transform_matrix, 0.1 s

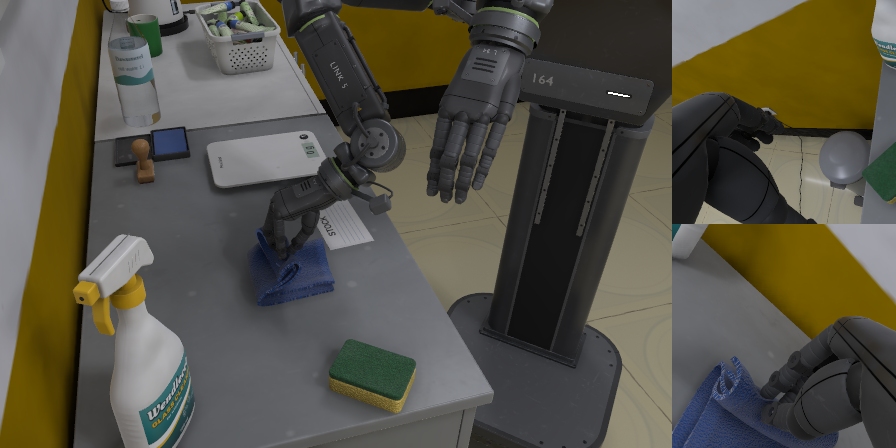R 541 -301 63, 18 -20 -96, 66 -70 27, 1, tips 12 30 105, 20 42 105, 2 44 106, -11 40 102, -24 41 92. L 589 -50 303, 0 0 -100, -100 0 0, 81, tips 13 10 103, 18 -89 104, 3 -90 105, -11 -90 102, -24 -88 86. Camera 1116 108 622, -70 -39 -59, -49 87 0
right matrix: 0.724 0.665 0.185 0.541 0.690 -0.697 -0.196 -0.301 -0.002 0.270 -0.963 0.063; gripper: 0.001; thumb: 0.012 0.030 0.105; index: 0.020 0.042 0.105; middle: 0.002 0.044 0.106; ring: -0.011 0.040 0.102; little: -0.024 0.041 0.092
left matrix: 0.000 -1.000 -0.002 0.589 -1.000 0.000 0.002 -0.050 -0.002 0.002 -1.000 0.303; gripper: 0.081; thumb: 0.013 0.010 0.103; index: 0.018 -0.089 0.104; middle: 0.003 -0.090 0.105; ring: -0.011 -0.090 0.102; little: -0.024 -0.088 0.086

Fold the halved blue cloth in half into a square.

right matrix: 0.724 0.666 0.179 0.541 0.690 -0.698 -0.191 -0.300 -0.002 0.262 -0.965 0.063; gripper: 0.038; thumb: 0.013 0.009 0.105; index: 0.019 0.069 0.106; middle: 0.002 0.071 0.105; ring: -0.011 0.067 0.103; little: -0.023 0.068 0.093
left matrix: 0.000 -1.000 -0.001 0.589 -1.000 0.000 0.001 -0.050 -0.001 0.001 -1.000 0.303
